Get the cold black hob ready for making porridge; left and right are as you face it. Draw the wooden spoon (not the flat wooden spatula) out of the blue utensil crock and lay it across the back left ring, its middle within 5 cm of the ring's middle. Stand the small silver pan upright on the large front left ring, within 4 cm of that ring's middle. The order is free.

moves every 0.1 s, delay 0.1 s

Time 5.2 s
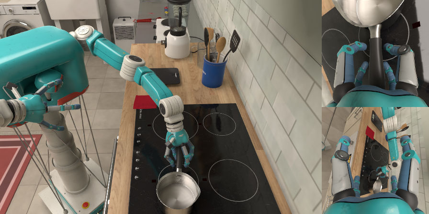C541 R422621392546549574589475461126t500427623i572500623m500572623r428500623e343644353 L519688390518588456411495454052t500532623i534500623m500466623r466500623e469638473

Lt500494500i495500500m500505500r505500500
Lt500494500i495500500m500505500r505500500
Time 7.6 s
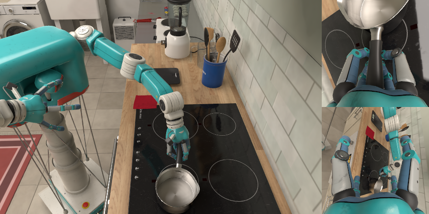C541 R422621392546549574589475461126t500427623i572500623m500572623r428500623e343644353 L519682390518588457411496454005t500513620i512500620m500494622r496500622e469636474

L499484501t500481488i473500480m500534468r532500470
L499490500498500500500
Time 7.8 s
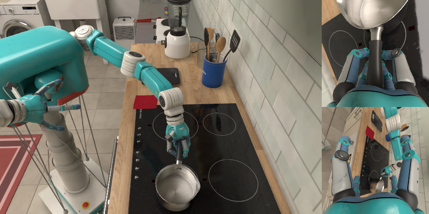C541 R422621392546549574589475461126t500427623i572500623m500572623r428500623e343644353 L519678390518588457411496454004t500512619i512500619m500494622r497500621e470634474

L500494500m500535467
Lr532500470
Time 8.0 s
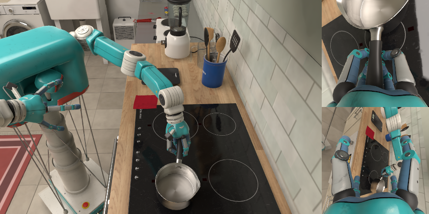C541 R422621392546549574589475461126t500427623i572500623m500572623r428500623e343644353 L519677390518588456411496454004t500512619i511500619m500494622r497500621e470633474

hold
hold
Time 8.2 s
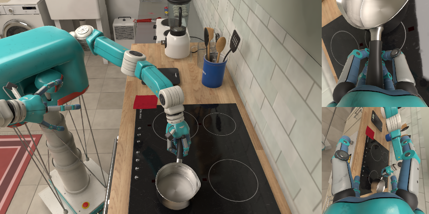C541 R422621392546549574589475461126t500427623i572500623m500572623r428500623e343644353 L519677390518588456411496454003t500511619i510500619m500494622r497500621e470633474

hold
L498497506498499500500
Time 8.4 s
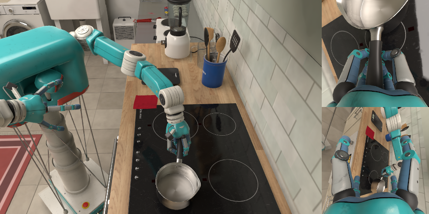C541 R422621392546549574589475461126t500427623i572500623m500572623r428500623e343644353 L519677390518588456411496454003t500511619i510500619m500494622r498500621e470633474

L497498513498498500500
L498499525498496500500t500484490i476499482m500536465r532500469e523517536
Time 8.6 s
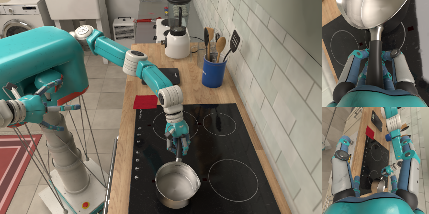C541 R422621392546549574589475461126t500427623i572500623m500572623r428500623e343644353 L519677391519588456412496453001t500509618i508500618m500494622r498500621e472634476

L496499535497495500500i478499484m500537464e526519546
L494498545497494500500i478499484e526516555
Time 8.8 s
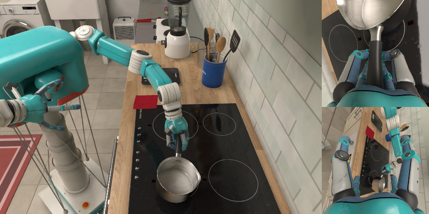C541 R422621392546549574589475461126t500427623i572500623m500572623r428500623e343644353 L519677397521587456413496450001t500509618i508500618m500494622r498500621e477637484

L492498551497493500500t500486491i478498483e522512559
L491499553497492500500i478498483
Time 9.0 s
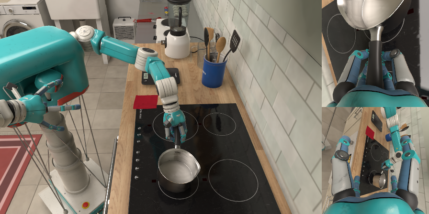C541 R422621392546549574589475461126t500427623i572500623m500572623r428500623e343644353 L517678408523587456416495446001t500509618i508500618m500494622r497500621e482641496

L491499552497492500500i478498483m499537463
L492499552497493500500i478498483m499537463
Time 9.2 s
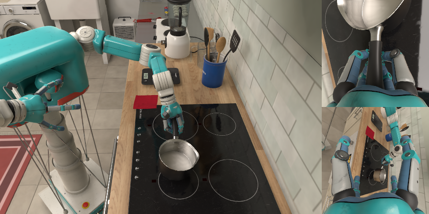C541 R422621392546549574589475461126t500427623i572500623m500572623r428500623e343644353 L516678420527586457420495441001t500509618i508500618m500494622r497500621e486643509

L492499553497493500500i478497483m499537463
L493499553497492500500i478497483m499537463
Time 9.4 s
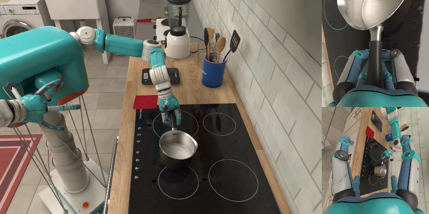C541 R422621392546549574589475461126t500427623i572500623m500572623r428500623e343644353 L514678431529585457423495436001t500509618i508500618m500494622r497500621e488643521

L493499552497492500500i478497484m499537463
L493498552497492499500i478497484m499538463
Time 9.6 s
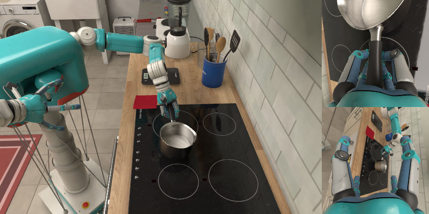C541 R422621392546549574589475461126t500427623i572500623m500572623r428500623e343644353 L513679443532585458427494432001t500509618i508500618m500494622r497500621e488643533

L492498552497492499500i478496483m499538462
L492499553498492500500i478496483m499538462
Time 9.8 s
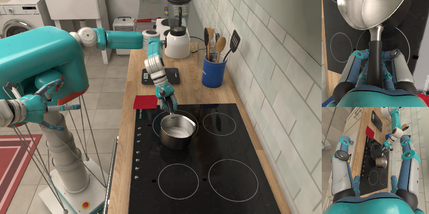C541 R422621392546549574589475461126t500427623i572500623m500572623r428500623e343644353 L512679454536584459431494428001t500509618i508500618m500494623r497500621e486641544

L493500552498493500500i478496484m499538462
L494504545497494500500t500486492i478496484m499538462
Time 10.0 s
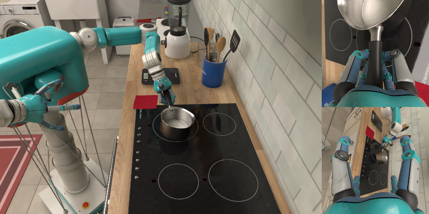C541 R422621392546549574589475461126t500427623i572500623m500572623r428500623e343644353 L510679466538583460436493424001t500509618i508500618m500494623r497500621e483637556

L495508537497494500500i478495483m499538461
L496512525498496499500i478495483m499538461
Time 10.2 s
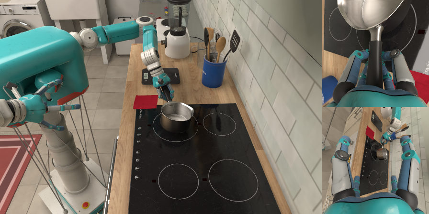C541 R422621392546549574589475461126t500427623i572500623m500572623r428500623e343644353 L509681475540583461439492421001t500509618i508500618m500494623r497500621e478632565

L497515515499498499500i478495483m499538461r533500469
L498514507i478495483m499538461
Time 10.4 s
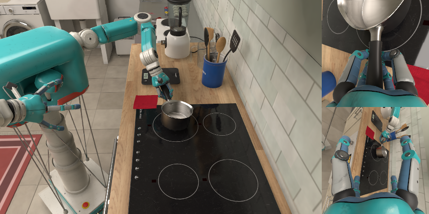C541 R422621392546549574589475461126t500427623i572500623m500572623r428500623e343644353 L508684480542582461441492420001t500509618i508500618m500494623r497500621e475629570

L499511502i478494483m499539461
L499506500i478494483m498539460r533500468
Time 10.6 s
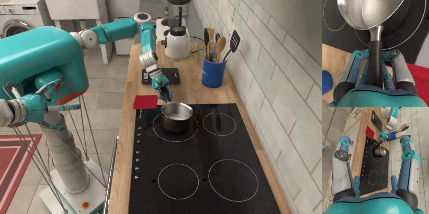C541 R422621392546549574589475461126t500427623i572500623m500572623r428500623e343644353 L508688481542583462441492419001t500509618i508500618m500494623r498500622e475629571

L500502500i478494483m498539460
Li478494483m498539459
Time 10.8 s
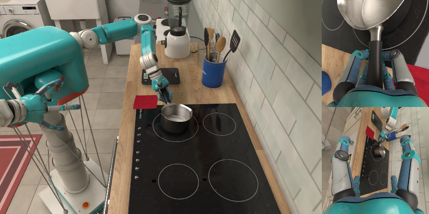C541 R422621392546549574589475461126t500427623i572500623m500572623r428500623e343644353 L508689481542583462441493419001t500509618i508500618m500494623r498500622e475631571

L499498501t499486491i478494483m498539459
Lt499486491i478493483m498539459
Lt499486491i478493483m498540458
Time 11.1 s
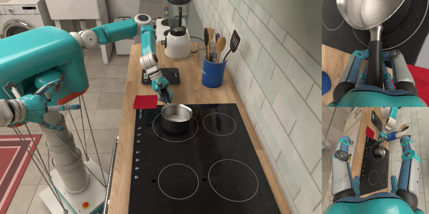C541 R422621392546549574589475461126t500427623i572500623m500572623r428500623e343644353 L508689481542582462441492419001t500509618i508500618m500494623r498500622e475631571

L499499500500500499500t500489494i483498489m498533471r527500478
L498499499502500497500t500496498i494498497m499513492r510500494
L497499498503500494500t500501500i501500500m500499500r499500500
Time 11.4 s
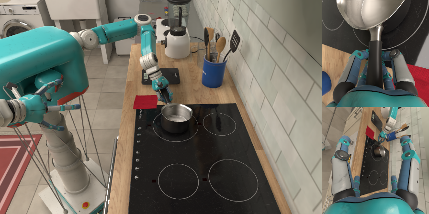C541 R422621392546549574589475461126t500427623i572500623m500572623r428500623e343644353 L508690481542582462441493419001t500509618i508500618m500494623r498500622e475631571

L496499499503500494500t500502500i502500500m500498500r498500500
L496499499503500495500t500502499i502500499m500498499r498500499
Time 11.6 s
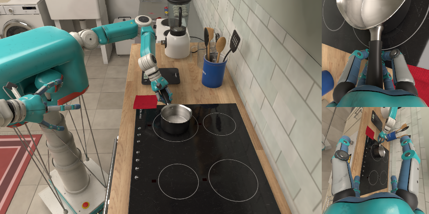C541 R422621392546549574589475461126t500427623i572500623m500572623r428500623e343644353 L508690480546582465441498419005t500511619i509500619m500492624r496500623e476633569

Lt500503500i502500500m500498499r497500499
L499498500t500508502i507500502m500489499r488500500
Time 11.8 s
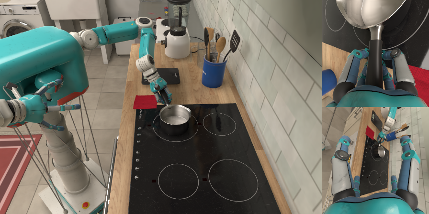C541 R422621392546549574589475461126t500427623i572500623m500572623r428500623e343644353 L507690480549581467441503419008t500512619i511500620m500490624r494500623e476635568

Lt500511504i510500503m500488499r487500501
Lt500512504i512500503m500488499r489500501
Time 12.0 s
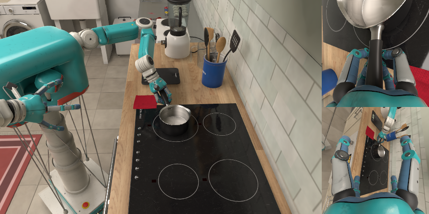C541 R422621392546549574589475461126t500427623i572500623m500572623r428500623e343644353 L507690480549581467441503419013t500515620i513500620m500488623r492500622e477635568

Lt500505502i506500502m500496500
Lt500498501i500500501m500500501
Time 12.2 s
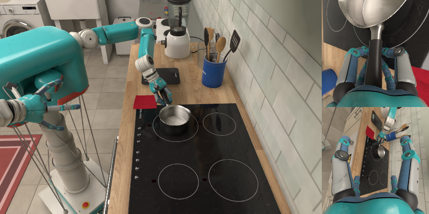C541 R421621392546549574589474461126t500427623i572500623m500572623r428500623e343644353 L507690480549581467441503419029t500523622i520500622m500480622r483500623e476635568

Lt500495500
Lt500499500i502500500m500497500r494500500
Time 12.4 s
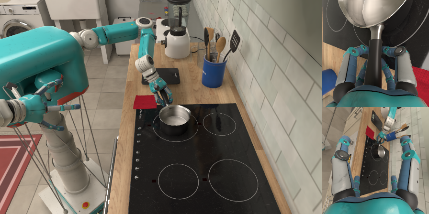C541 R422621392546549574589474461126t500427623i572500623m500572623r428500623e343644353 L507690480549581467441503419032t500524623i522500623m500479623r481500623e476635568

Lt500511500i512500500m500488500r486500500
Lt500520500i520500500m500477499r479500500
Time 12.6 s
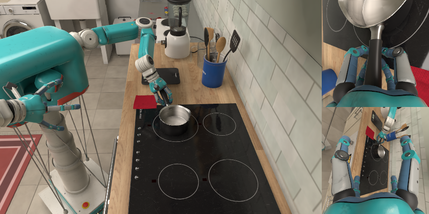C541 R422621392546549574589475461126t500427623i572500623m500572623r428500623e343644353 L507690480549581467441503419028t500521623i521500623m500479623r480500623e476635568

Lm500482500
Lm500489500
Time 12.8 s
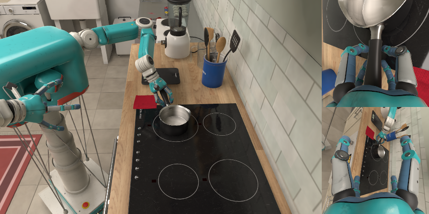C541 R422621392546549574589475461126t500427623i572500623m500572623r428500623e343644353 L507690480549581467441503419048t500531623i530500623m500470623r470500623e476635568

Lm500497500
hold
